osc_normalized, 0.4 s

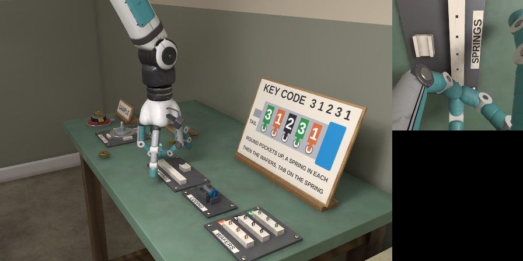R 625 76 32, 0 0 -100, -47 88 0, 0, tips 0 -5 132, 89 -29 145, 6 5 133, -5 4 133, -89 -29 145. Base. Camera 173 -657 426, 57 74 -36, 80 -61 0

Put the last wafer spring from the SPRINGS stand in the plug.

[0.013, -0.290, 0.091, -0.036, 0.026, -0.042, 0.92, 0.000, 0.000, 0.000, 0.000, 0.000, 0.000, 0.000, 0.000, 0.000, 0.000, 0.000, 0.000, 0.000, 0.000, 0.000, 0.000, 0.000, 0.000]
